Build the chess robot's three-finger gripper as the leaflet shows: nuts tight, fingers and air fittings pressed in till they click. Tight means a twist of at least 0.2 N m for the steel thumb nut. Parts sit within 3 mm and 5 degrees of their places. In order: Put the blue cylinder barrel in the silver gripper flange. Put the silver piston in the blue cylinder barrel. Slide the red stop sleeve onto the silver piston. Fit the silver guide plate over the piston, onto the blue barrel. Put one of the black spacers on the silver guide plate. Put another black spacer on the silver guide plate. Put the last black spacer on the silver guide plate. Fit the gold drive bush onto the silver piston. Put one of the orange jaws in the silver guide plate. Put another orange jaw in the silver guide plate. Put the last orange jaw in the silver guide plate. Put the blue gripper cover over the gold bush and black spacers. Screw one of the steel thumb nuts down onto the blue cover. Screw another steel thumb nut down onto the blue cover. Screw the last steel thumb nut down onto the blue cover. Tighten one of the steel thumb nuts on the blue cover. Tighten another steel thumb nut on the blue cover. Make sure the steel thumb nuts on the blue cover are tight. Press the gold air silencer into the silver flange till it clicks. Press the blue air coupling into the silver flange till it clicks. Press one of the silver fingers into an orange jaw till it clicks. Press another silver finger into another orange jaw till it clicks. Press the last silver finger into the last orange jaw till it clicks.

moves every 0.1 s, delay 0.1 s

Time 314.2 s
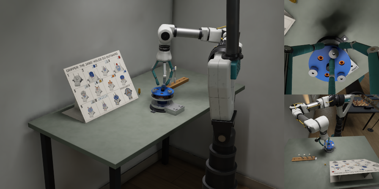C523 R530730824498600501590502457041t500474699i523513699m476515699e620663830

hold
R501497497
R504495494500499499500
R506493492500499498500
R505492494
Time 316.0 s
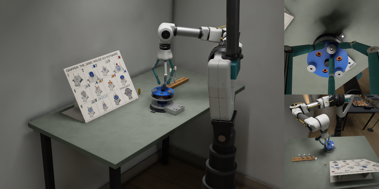C523 R532727822500600500590500457039t500474699i522513699m477513699e620662830

R500506498
R500506499
R500505498
hold
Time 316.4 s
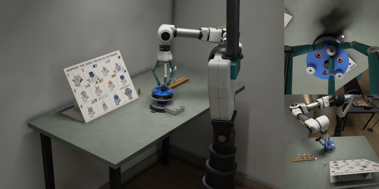C523 R532730822500600499590500457039t500474699i522513699m477513699e620663830

hold
R500499499
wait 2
R500498498500489500500i499499500m502499500
R500498498501477500500t500508498i489493497m512493497
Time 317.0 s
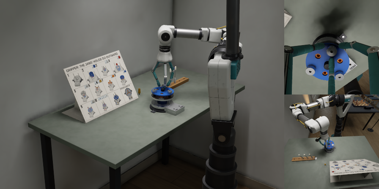C523 R532731822500600499590500457039t500474699i522513699m477513699e620663830

R500498498501464500500t500501500i499499500m501499500
R500499499500459500500t500506499i492495498m508495498
R500499499500468500500t500497502i505503502m495503502
Rm496503501
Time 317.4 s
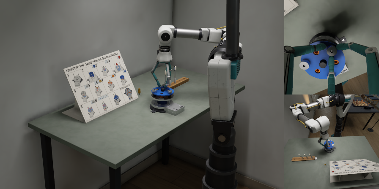C523 R532730822500600500600500491028t500478698i517510698m483509698e620663830

R500498499500494500500t500497501
hold
hold
hold
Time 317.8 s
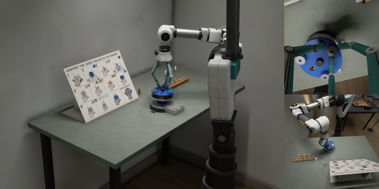C523 R532730822500600500600500506035t500476700i521512700m479512699e620663830

R501499498t500506500i495497500m505497500
Rt500511500i490494500m510494500
Rt500509497i488493496m511493496
Rt500501500i499499500m501500500
Rt500511496i487493495m512493495
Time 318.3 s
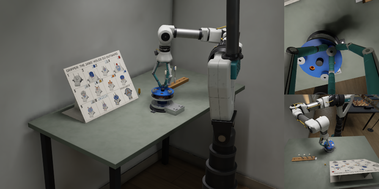C523 R532730822500600500600500506020t500483699i515508700m486508699e620663830

Rt500526491i469483486m530483487
Rt500538482i454474473m545474474
Rt500539482i453474472m546473472
hold
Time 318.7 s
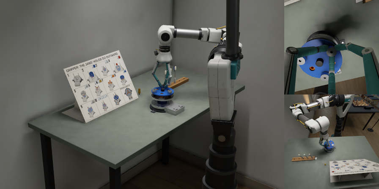C523 R532731822500600500600500506016t500486698i513505699m487508699e620663830

Rt500536483i453478473m546471472
hold
Ri453479473
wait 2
R501497498500503500500i452480473
R501497498500506500500
R501498498500509500500i452481473m545470472
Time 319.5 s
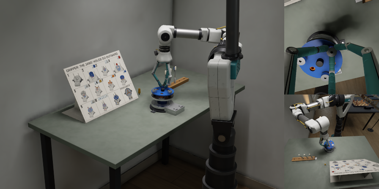C523 R532731822500600500600500504016t500486698i513505699m487509699e620663830

R501498498500509500500
R501497498500508500500
R501497498500507500500t500536484i450483472m544468471
R501497498500507500500
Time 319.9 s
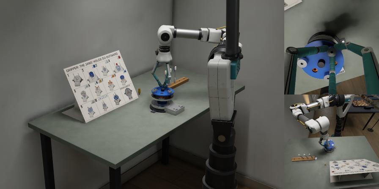C523 R531731822500600500600500494016t500486698i514504699m488510698e620663830

R501497498500506500500i449484472m543466471
R501498498500506500500
R501498498500505500500i448486472m542465471
R501498498500505500500
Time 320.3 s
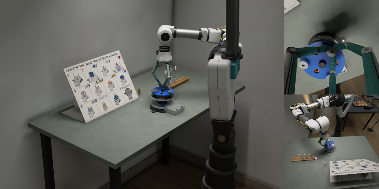C523 R531731822500600500599500488016t500487698i514504699m488510698e620663830

hold
R501497498500503500500t500535484i448488472m541463471
R501497498500503500500
R501497498500503500500
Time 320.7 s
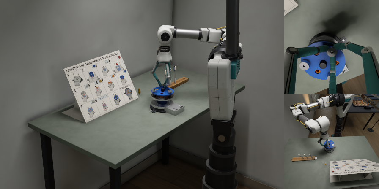C523 R531731822500600500599500484016t500487698i514504698m488510698e620663830

R501498498501503500500i447489472m540462471
R501498498501503500500
R501498498500504500500i447490472m540461471
R501498498500504500500
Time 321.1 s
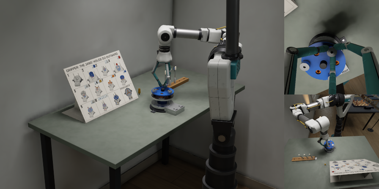C523 R531731822500600500598500482016t500487698i514504698m488510698e620663830

R501498498500504500500i447491472m539460471
R501497498500504500500
Rt501534485i447492473
R501498498500504500500
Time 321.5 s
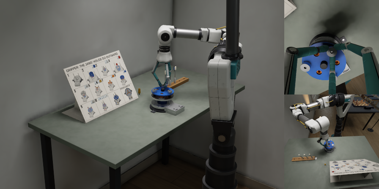C523 R532731822500600500598500478016t500487698i513504698m487510699e620663830

R501498497500504500500i447493473m540460471
R501498497500505500500
R500498498500499500500
hold
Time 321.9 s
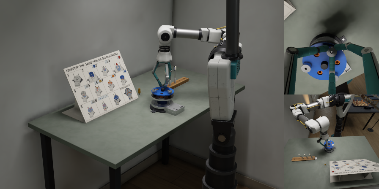C523 R532731822500600500597500475016t500486698i513505699m487509699e620663830

Rt501534485i447493472m540460470
hold
hold
R500498498500500500500
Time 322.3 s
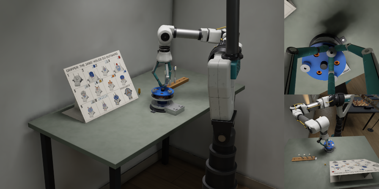C523 R532731822500600500597500478016t500487698i511507698m485507699e620664830

hold
R500498497i451489474m545465470
Ri455484475m549471471
Rt500532485i466466475m536498484
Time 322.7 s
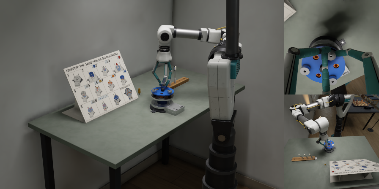C523 R531731825500600500598500478013t500492696i500514696m495484690e620664830

Rm537498484
Rt500521491i469467476m530501488
Ri469468476
Rt500516492i469472477m524498488
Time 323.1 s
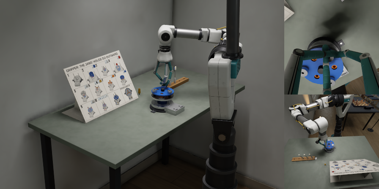C523 R532731826501600501597500477014t500507691i495512695m506481688e620663830

R498497485499501501500t500502498i483481488m511505496
R498494484t500480505i508496500m487518507
R497486484499500501500t500467508i523505505m473527511
R495478483498492501500t500466508i524506505m474526510
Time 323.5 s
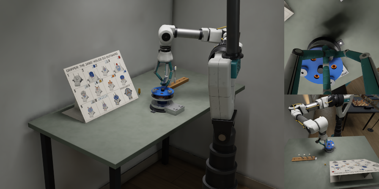C523 R533731825501600502597500476009t500504691i497511695m501483690e620662830

R490471480498475501500t500462509i520504504
R488474477499457500500t500466507i507499501m485521507
R489484487500446500500t500497501i503497500m499508501
R492492491500441499500t500508499
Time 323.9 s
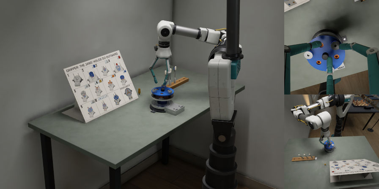C523 R529723818499600501600500508045t500463701i521515700m477508700e617666830

R493496493500439499500t500511499m502502500
R493498492500438500500t500506499i500499500
R492499490500438500500
R493498489500438500500e494500501
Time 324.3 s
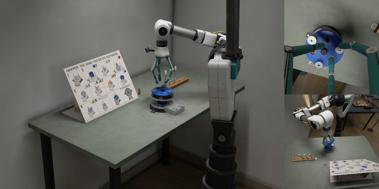C523 R527722817500600500570500572037t500475699i522513700m479512700e612671830

R493498489500438500500e493499501
R493498489500438500500t500501501i499499500e493499501
R493498489500438500500
R493498489500438500500t500501500i499499499
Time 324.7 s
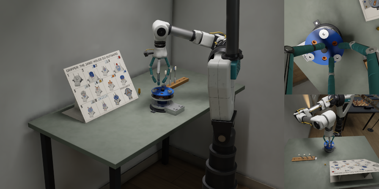C523 R524722813500600500503500600036t500475700i521512700m479512700e609672830

R493498489500438500500
R493499489500438500500e494496501
R492500489500438500500
R492503488500439500500
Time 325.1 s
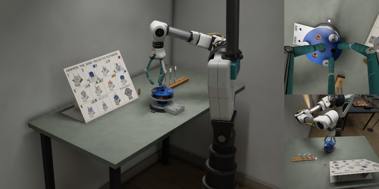C523 R522722810500600500435500576034t500476699i520512699m479512700e605674830

R491509487500440500500
R492515488500446500500
R495520491500463500500
R497520495500481500500
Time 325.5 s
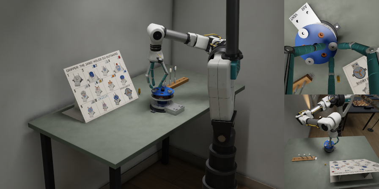C523 R519725807500600500402500519034t500476699i520512699m479512700e601675830

R500513497
hold
R501500499
hold
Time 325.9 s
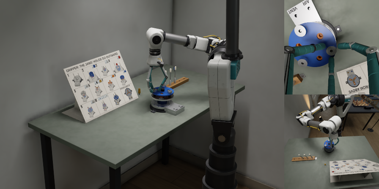C523 R518730806500600500400500509034t500476699i520512699m479512700e601676830

hold
Rt500501500m502500499
R500498499500501501500t500506500i495497500m507497499
R500499499500503501500t500507500m506497500
R500499498500506500500t500506498i492496498m508495498
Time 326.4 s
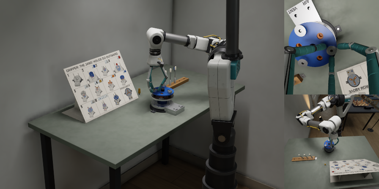C523 R518730806500600500400500509027t500480699i518510699m483510699e602676830

R500499498500511500500t500513496i483490494m516490494
R500499498500517500500t500518493i476486490m522487490
R500498499500529500500t500514495i483489493m516491493
R501498499500540500500
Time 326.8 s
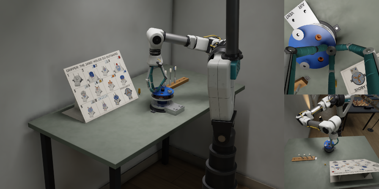C523 R518730806500600500403500524018t500483698i514508698m489507698e602676830

R500498498500549500500m514490494
R500498498500554500500i483491493
R500498498500556500500
R500498498500557500500t500516495i481489492m517488492
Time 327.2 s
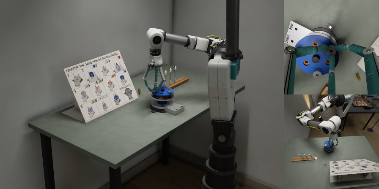C523 R518730806500600500431500573018t500483698i513508698m488507698e602677830

R500498498501557500500t500518494i479487491m520486491
R500498498501557500500t500520493i476485489m523485489
R499498498500557500500
R499498499500557501500m523484489
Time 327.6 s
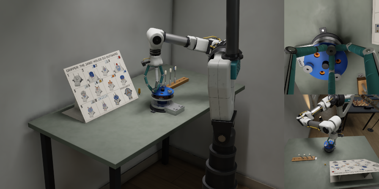C523 R519730806500600500492500600017t500483698i513508698m488507698e601678830

R499498499500558501500i477485489
R499498499500558501500
R499498499500557500500e502496501
R498497499500557500500
